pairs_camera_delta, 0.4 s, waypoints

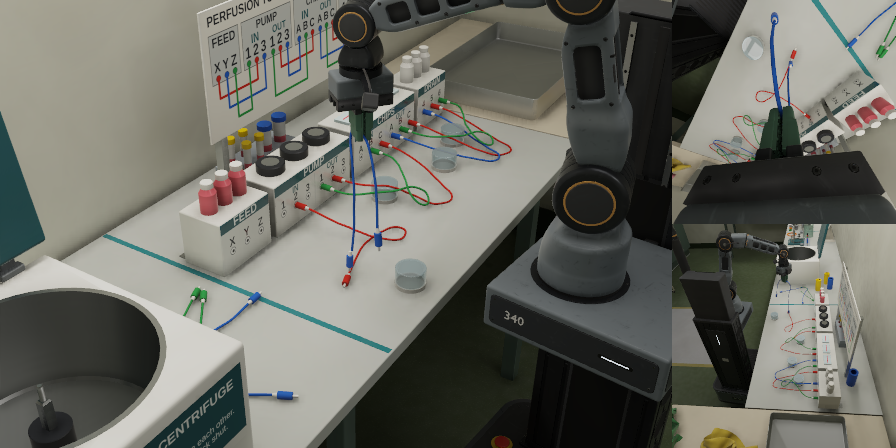R 41 -157 1395, 2 85 53, -95 17 -25, 3. Base. Camera 903, -2 -85 -53

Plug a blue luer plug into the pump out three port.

position x=+0 y=+0 z=+0 rotation rx=+0.1 ry=-0.1 rz=+0.0 grip=-3 | base forward=+0 left=+0 turn_left=+0.0
